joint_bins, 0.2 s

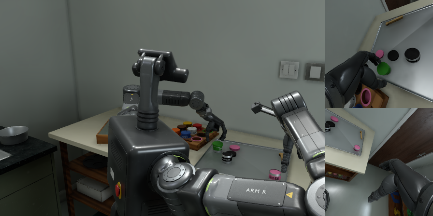R joints 120 60 -82 124 -90 81 -134, 416 -186 231, 0 0 -100, 94 34 0, 96, tips 15 -12 123, 21 106 124, 4 106 125, -13 107 122, -28 104 102. L joints 122 76 -117 109 78 -57 32, 489 375 74, -5 1 -100, -100 8 5, 58, tips 15 -10 124, 24 -83 126, 7 -83 126, -10 -40 65, -22 -40 58. Torso joints 238. Base. Camera -221 -781 646, 34 89 -29, 93 -36 -1

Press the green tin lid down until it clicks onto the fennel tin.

128 128 128 128 128 128 128 255 128 128 128 128 128 128 128 128 128 128 128 128 128 128 128 130 130 130 130 136 115 125 154 128 128 128 128 128 128 128 128 128 128 128 128 128 128 128 128 128 128 128
